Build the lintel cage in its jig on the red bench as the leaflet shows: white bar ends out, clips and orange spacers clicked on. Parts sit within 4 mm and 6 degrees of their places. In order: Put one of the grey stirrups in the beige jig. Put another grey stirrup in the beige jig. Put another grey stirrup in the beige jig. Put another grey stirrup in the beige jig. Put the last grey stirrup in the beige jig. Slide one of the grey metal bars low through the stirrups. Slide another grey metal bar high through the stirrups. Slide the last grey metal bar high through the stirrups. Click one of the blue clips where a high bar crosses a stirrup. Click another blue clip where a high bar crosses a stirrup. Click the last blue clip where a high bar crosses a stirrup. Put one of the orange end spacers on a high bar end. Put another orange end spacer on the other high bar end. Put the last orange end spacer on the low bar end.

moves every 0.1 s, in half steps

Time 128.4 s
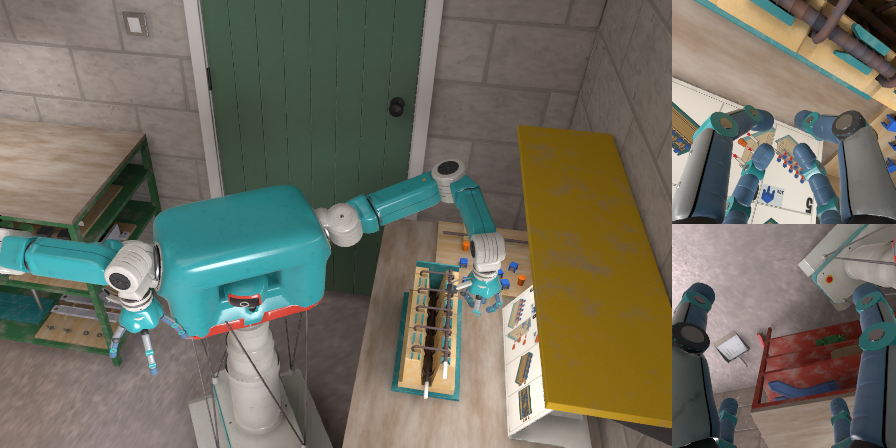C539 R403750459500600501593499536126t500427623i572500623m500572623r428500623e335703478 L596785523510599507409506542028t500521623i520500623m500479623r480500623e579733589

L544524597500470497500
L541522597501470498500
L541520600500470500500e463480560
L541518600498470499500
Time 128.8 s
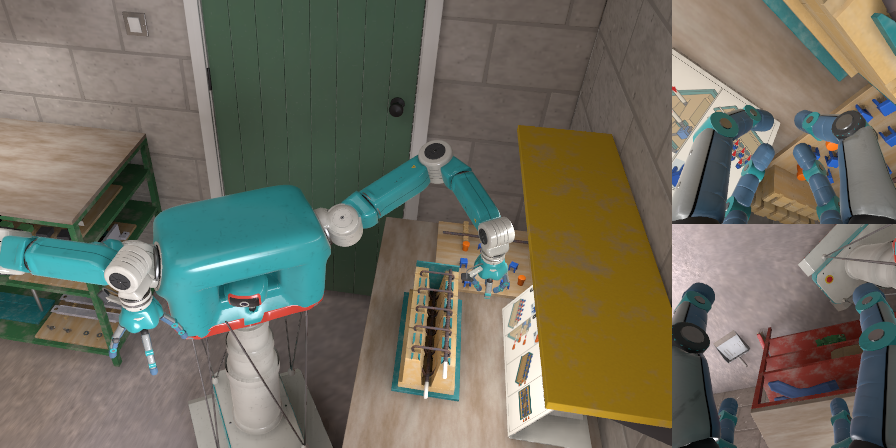C539 R403750459500600501593499536126t500427623i572500623m500572623r428500623e335703478 L606790545509599509402507520028t500521623i520500623m500479623r480500623e571728604

L540518599497470498500
L538520601498470499500
L540520599497470500500
L541518600498470499500
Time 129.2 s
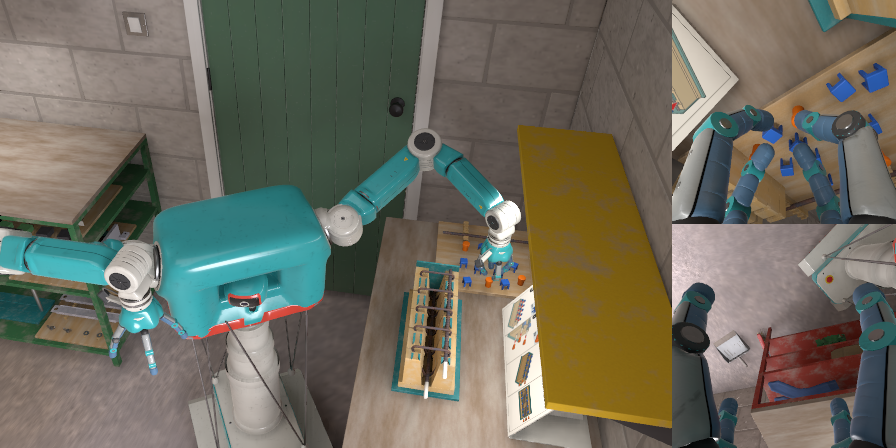C539 R403750459500600501593499536126t500427623i572500623m500572623r428500623e335703478 L615795567507599509400507496028t500521623i520500623m500479623r480500623e564724613

L542514599501470498500
L544510600501470498500
L546506597502472497500e494506511
L548500598505470496500
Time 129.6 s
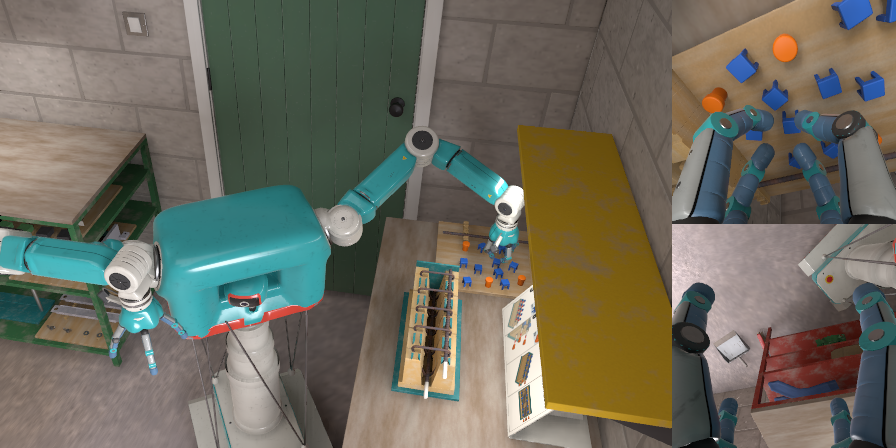C539 R403750459500600501593499536126t500427623i572500623m500572623r428500623e335703478 L625798589506599512404509474028t500521623i520500623m500479623r480500623e561723616

L551494598508470496500
L553492594509470495500
L553490592509472495500
L549490586508474496500
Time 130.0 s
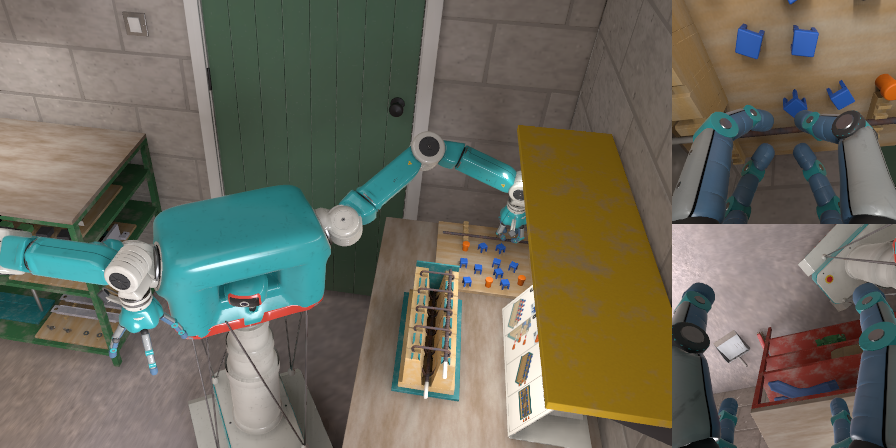C539 R403750459500600501593499536126t500427623i572500623m500572623r428500623e335703478 L637796610505598520413514453028t500521623i520500623m500479623r480500623e564725613

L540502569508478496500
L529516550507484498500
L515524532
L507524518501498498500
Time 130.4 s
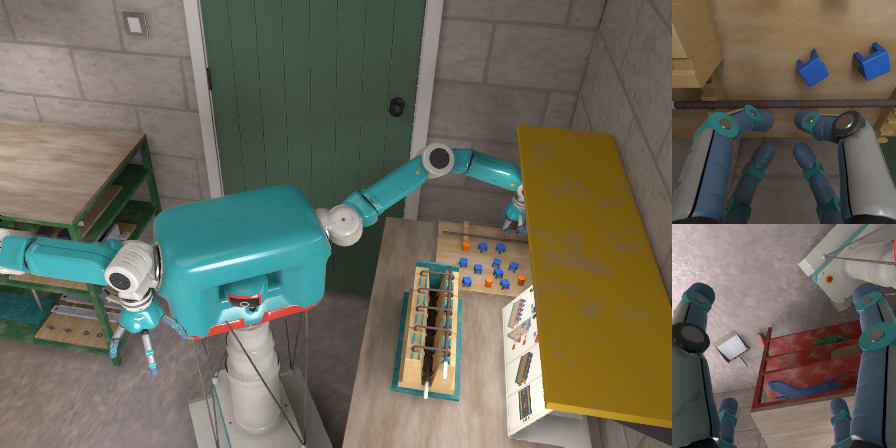C539 R403750459500600501593499536126t500427623i572500623m500572623r428500623e335703478 L642800620504597523418517446028t500521623i520500623m500479623r480500623e570730608

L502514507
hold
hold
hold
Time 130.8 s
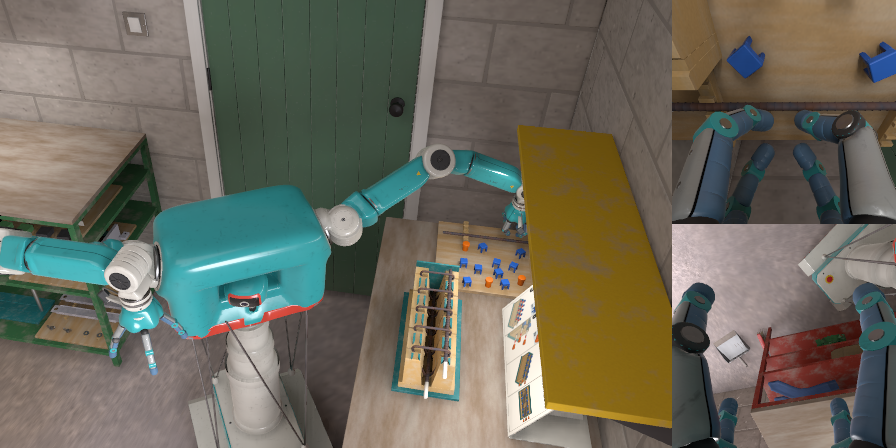C539 R403750459500600501593499536126t500427623i572500623m500572623r428500623e335703478 L642802621505597524418517446028t500521623i520500623m500479623r480500623e570730608

hold
L508510499
L517524498
L514536501
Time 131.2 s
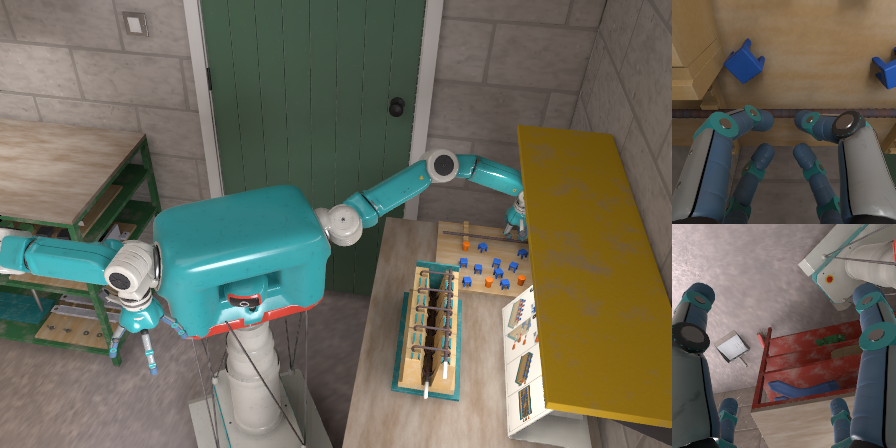C539 R403750459500600501593499536126t500427623i572500623m500572623r428500623e335703478 L645806621504597524418517446028t500521623i520500623m500479623r480500623e572732605

L505540509
L501534511502500501500
L501526508
L500514503
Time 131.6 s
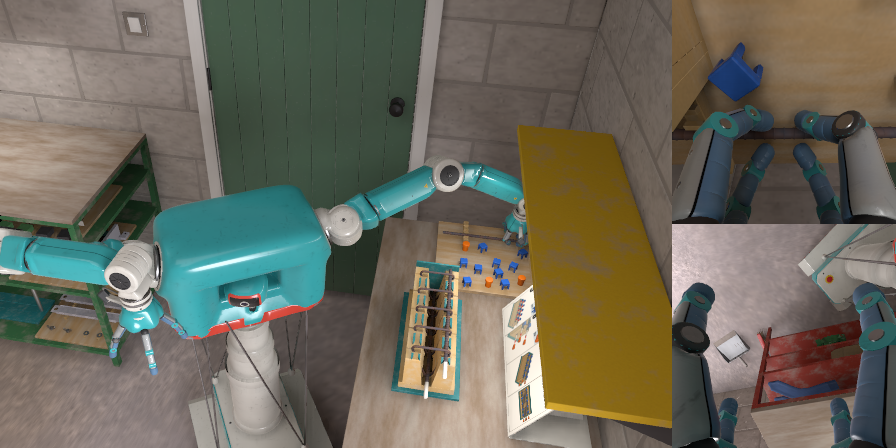C539 R403750459500600501593499536126t500427623i572500623m500572623r428500623e335703478 L645813622504597524418517446028t500521623i520500623m500479623r480500623e576736601

hold
hold
Lt500495500i496500500m500504500r504500500
hold
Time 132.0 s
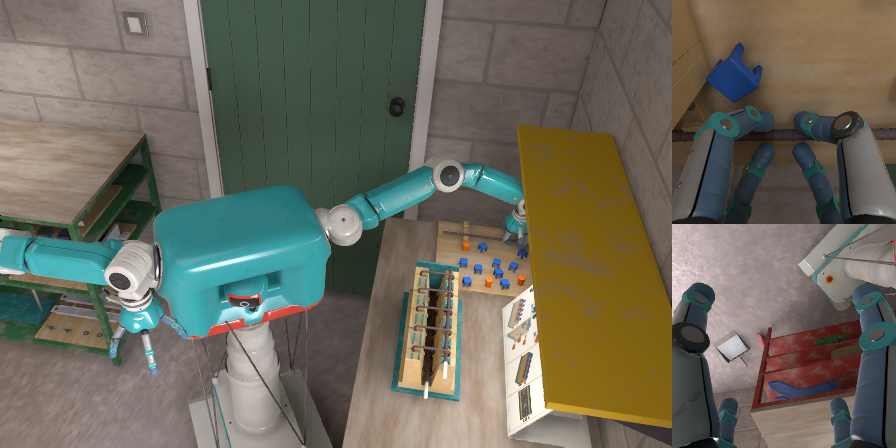C539 R403750459500600501593499536126t500427623i572500623m500572623r428500623e335703478 L645813622504597524418517446024t500518623i519500623m500481623r481500623e576736601

Lt500495500i495500500m500504500r505500500
Lt500495500i495500500m500505500r505500500
Lt500495500i495500500r505500500
Lt500495500i495500500m500505500r505500500
